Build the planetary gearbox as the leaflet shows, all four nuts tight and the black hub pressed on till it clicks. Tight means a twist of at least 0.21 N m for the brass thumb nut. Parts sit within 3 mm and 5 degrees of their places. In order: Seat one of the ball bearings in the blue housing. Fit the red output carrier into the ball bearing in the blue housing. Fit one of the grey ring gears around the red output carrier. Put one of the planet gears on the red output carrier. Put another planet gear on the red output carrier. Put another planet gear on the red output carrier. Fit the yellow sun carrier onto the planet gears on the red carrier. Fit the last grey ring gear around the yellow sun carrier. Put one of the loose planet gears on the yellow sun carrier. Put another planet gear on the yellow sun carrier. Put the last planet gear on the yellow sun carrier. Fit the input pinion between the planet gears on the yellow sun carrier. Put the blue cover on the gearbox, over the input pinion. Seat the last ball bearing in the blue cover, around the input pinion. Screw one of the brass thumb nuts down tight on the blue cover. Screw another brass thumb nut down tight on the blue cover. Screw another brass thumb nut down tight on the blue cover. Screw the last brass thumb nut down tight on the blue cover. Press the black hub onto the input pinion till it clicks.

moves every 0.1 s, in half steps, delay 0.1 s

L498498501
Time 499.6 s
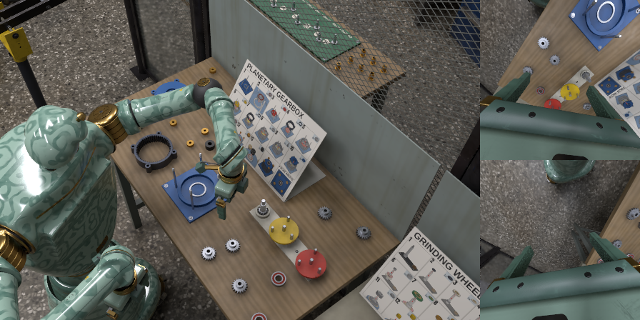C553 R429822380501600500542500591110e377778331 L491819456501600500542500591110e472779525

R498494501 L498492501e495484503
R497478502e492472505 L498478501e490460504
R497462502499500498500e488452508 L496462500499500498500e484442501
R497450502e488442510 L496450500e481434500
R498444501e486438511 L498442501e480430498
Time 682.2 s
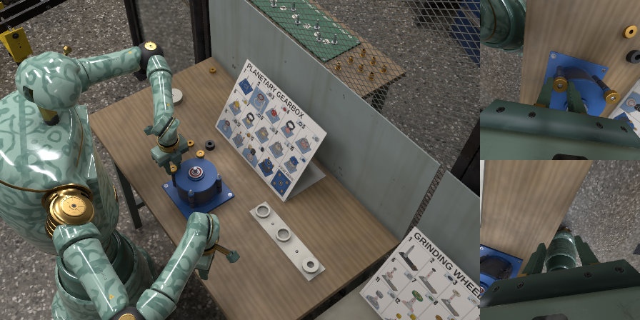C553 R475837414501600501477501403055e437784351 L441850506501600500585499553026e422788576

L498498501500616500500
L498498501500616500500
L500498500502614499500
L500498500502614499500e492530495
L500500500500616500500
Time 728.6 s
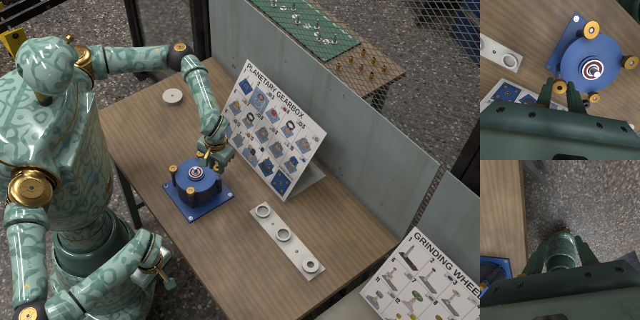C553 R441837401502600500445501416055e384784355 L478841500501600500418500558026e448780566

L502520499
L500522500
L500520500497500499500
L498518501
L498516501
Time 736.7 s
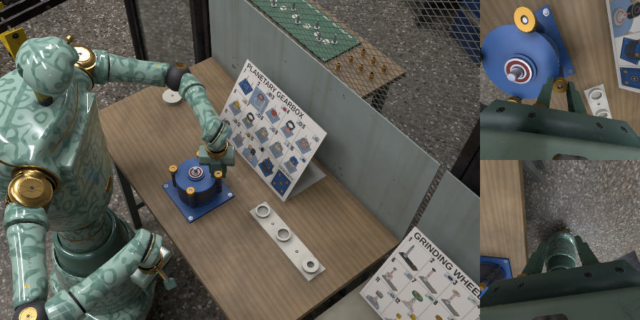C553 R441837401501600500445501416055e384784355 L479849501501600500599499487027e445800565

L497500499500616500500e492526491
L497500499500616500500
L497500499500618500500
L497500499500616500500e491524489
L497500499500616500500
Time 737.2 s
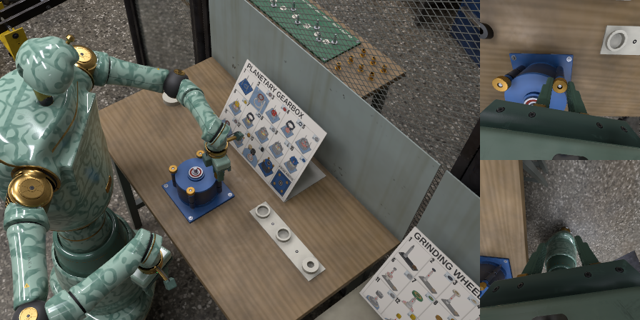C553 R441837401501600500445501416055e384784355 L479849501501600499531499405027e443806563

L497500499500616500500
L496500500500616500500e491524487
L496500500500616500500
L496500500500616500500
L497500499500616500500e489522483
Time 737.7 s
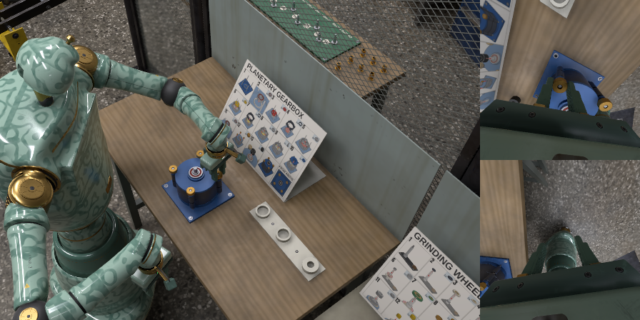C553 R441837400501600500445501416055e384784355 L479849501501600499428500431027e440813560

L497500499500616500500
L497500499500588500500
L498500501500542500500
hold
hold
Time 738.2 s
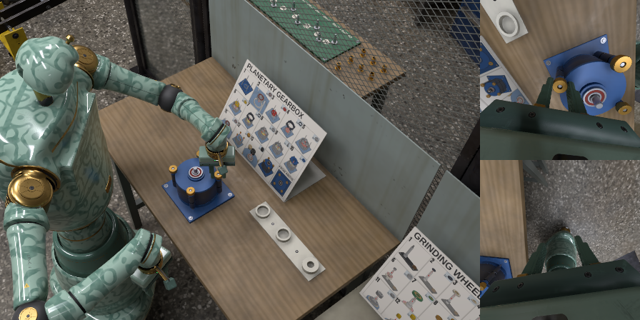C553 R441837401502600500445501416055e384784355 L479849501501600499400501498027e438817557

L498500501500500500514
L498500501500500500509
hold
hold
L498498501500490500500
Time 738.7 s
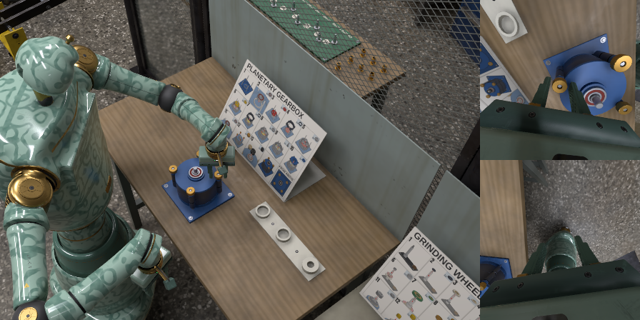C553 R441837401502600500445501416055e384784355 L479849501501600500400501498036e438817557

L498498501500450500500e503494505
L500498500500406500500
L500500500500388500500
L500498500500384500500e510480512
L498498501500386500500
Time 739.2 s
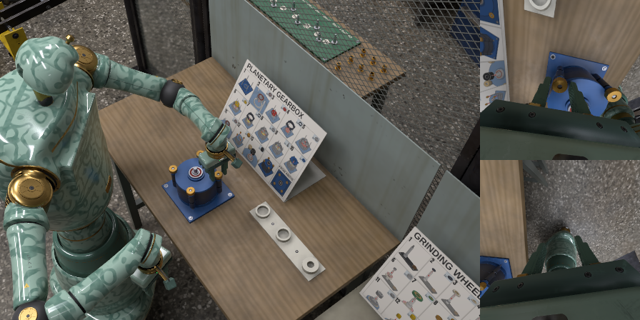C553 R441837401502600500445501416055e384784355 L479849501501600500426500433036e440814559

L497498499500384500500
L498500501500382500500
L500498500500386500500e507482507
L500498500500384500500
L500500500500384500500
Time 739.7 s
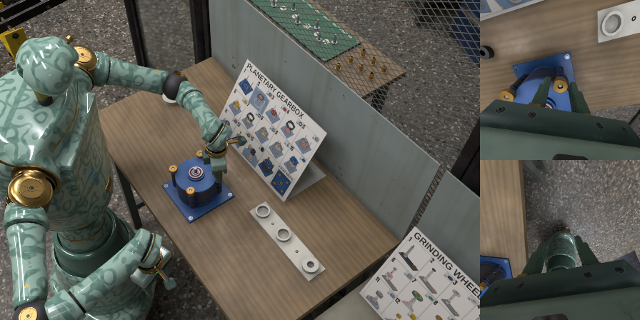C553 R441837401502600500445501416055e384784355 L479849501501600500528499404036e442808562

L500498500500384500500
L498498501500384500500
L498498501500384500500e506484506
L500498500500386500500
L500500500498384501500
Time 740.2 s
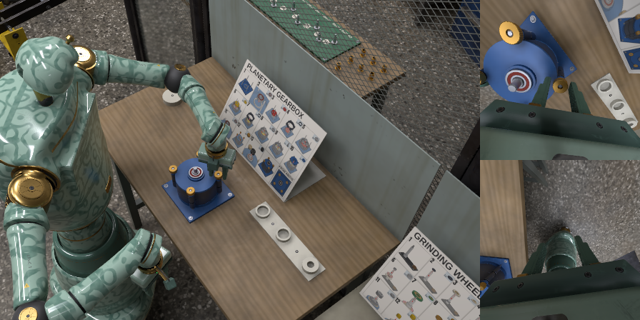C553 R441837401501600500445501416055e384784355 L479849501501600500598499483036e444802565

L498498501500384500500
L498498501500384500500
L500498500500384500500
L500498500498386501500e504484502
L498498501498384501500
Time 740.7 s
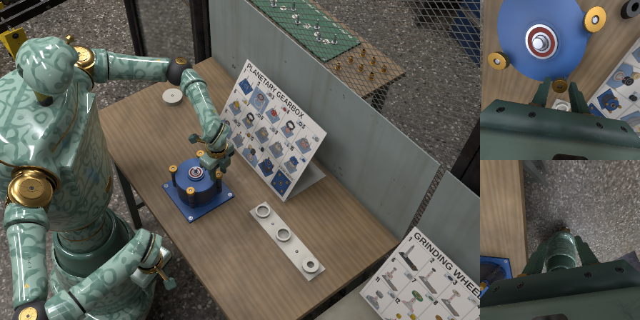C553 R441837401502600500445501416055e384784355 L479849501501600500558500581036e446795566

L498500501500384500500
L499500498500392500478
L499498498500434500500
hold
L498498501500498500500
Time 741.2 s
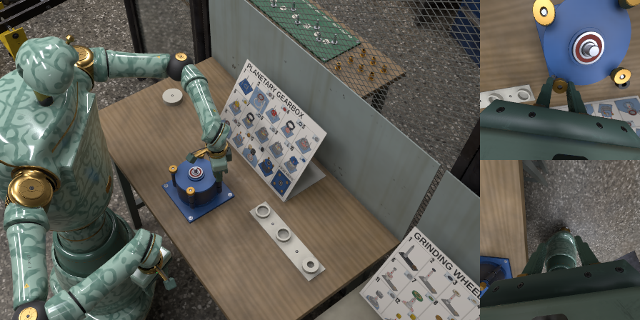C553 R441837401501600500445501416055e384784355 L479849501501600500477501597027e447790566

L498498501500508500500
L498498501500550500500
L498498501500594500500
L500498500500614500500
L500498500500616500500e493528497
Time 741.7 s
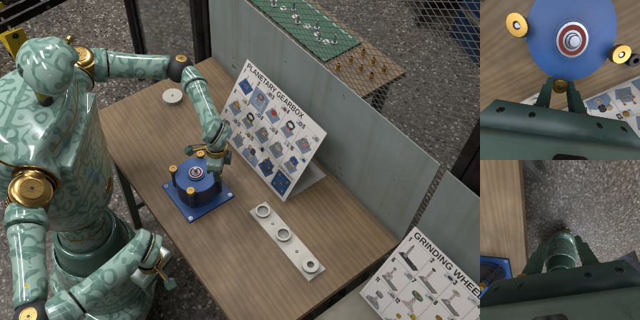C553 R441837401501600500445501416055e384784355 L479849501501600500525500597027e447792566

L500498500500616500500
L500498500500618500500
L498498501500616500500
L497498499500614500500
L497498499500616500500e493526493
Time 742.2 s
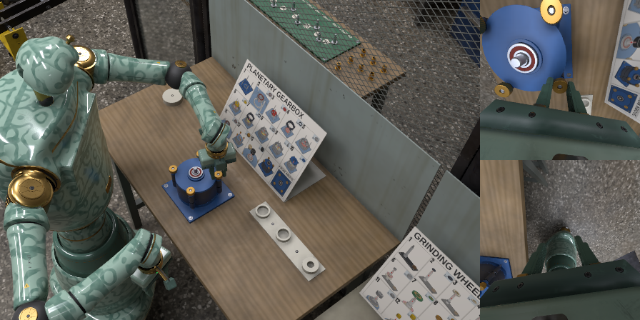C553 R441837401501600500445501416055e384784355 L479849501501600500598499520027e445799565

L497498499500616500500
L497498499500616500500
L497498499500616500500
L497498499500616500500
L497498499500616500500e491524489
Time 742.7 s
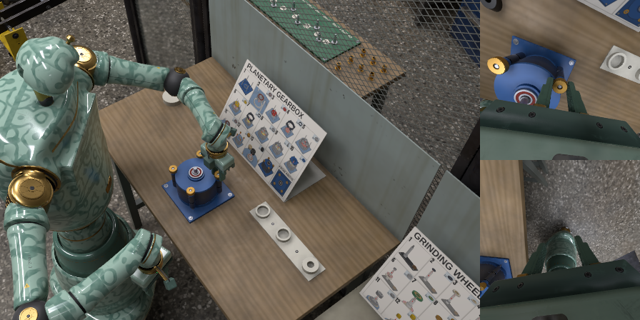C553 R441837401501600500445501416055e384784355 L479849501501600500560499420027e443805564

L497498499500616500500
L496498500500618500500
L496498500500616500500
L496498500500616500500e490524488
L496498500500616500500
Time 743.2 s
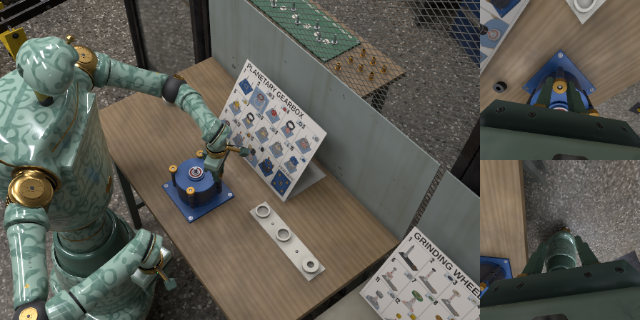C553 R441837401501600500445501416055e384784355 L479849501501600499455500411027e441810561

L496498500500616500500
L496498500500618500500e489522483
L497498502500608500500
L497498502500566500500
hold
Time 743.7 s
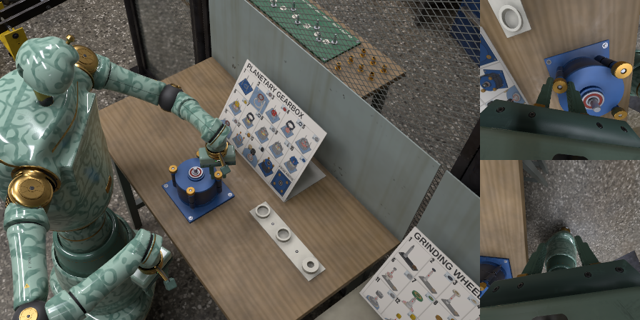C553 R441837400501600500445501416055e384784355 L479850501501600499400501494027e438817557

hold
hold
L497498502500500500515
L497498502500500500509
hold
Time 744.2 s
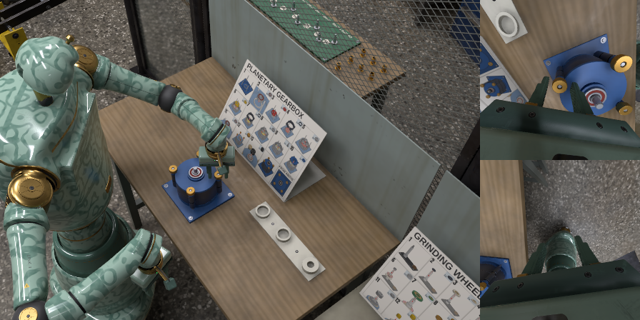C553 R441837401502600500445501416055e384784355 L479849501501600499400501498042e438817557

hold
L500500500500472500500
L500500500500426500500
L500498500500394500500e509482511
L500498500500386500500
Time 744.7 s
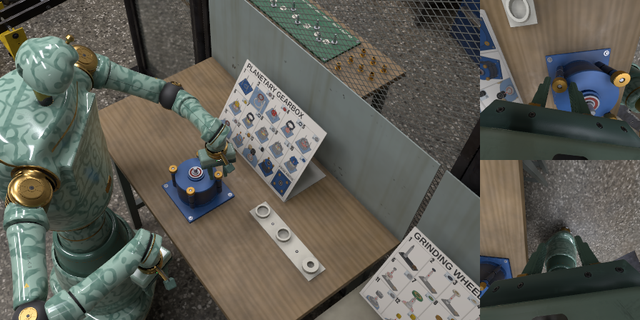C553 R441837401502600500445501416055e384784355 L479850501501600500408501461036e439815558

L498498501500384500500
L498500501500384500500
L499498498500384500500e508484509
L500498500500384500500
L498500501500386500500
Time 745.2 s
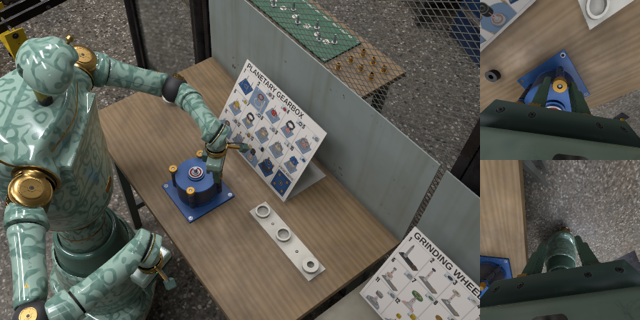C553 R441837401501600500445501416055e384784355 L479849501501600500495500400036e441810561

L498498501500386500500
L498498501500386500500e506482506
L500498500500382500500
L500498500500384500500
L500500500500384500500
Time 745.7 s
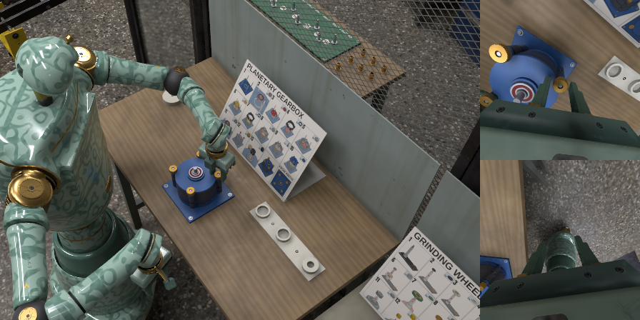C553 R441837401502600500445501416055e384784355 L479849501501600500588499452036e444804564

L500498500500384500500
L498498501500382500500e504482507
L498498501500384500500
L500498500500384500500
L500498500498384501500
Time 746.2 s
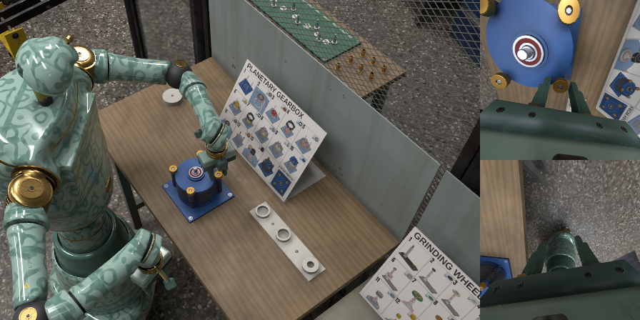C553 R441837401501600500445501416055e384784355 L479849501501600500582499557036e445798565

L498498501498384501500
L498500501500386500500
L500500500500382500500e504482500
L500498500500410500478
L498498501500458500500
